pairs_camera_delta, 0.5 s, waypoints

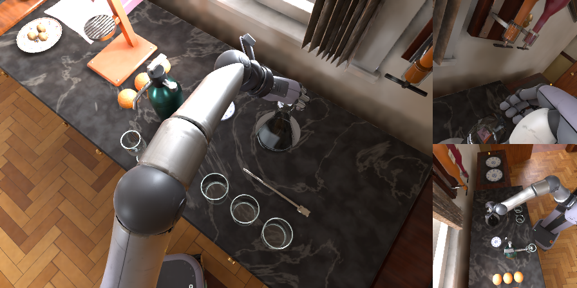R 170 -114 675, 26 11 96, 94 20 -27, 52, tips 13 8 105, 18 73 105, 3 73 105, -10 71 102. Camera 830, -6 -39 -92

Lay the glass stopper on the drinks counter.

position x=+3 y=+2 z=+13 rotation rx=+0.1 ry=+0.0 rz=+0.0 grip=-16 thumb thumb_x=+0 thumb_y=+10 thumb_z=-1 index index_x=+0 index_y=-9 index_z=+0 middle middle_x=+0 middle_y=-7 middle_z=+0 ring ring_x=+0 ring_y=-7 ring_z=+0
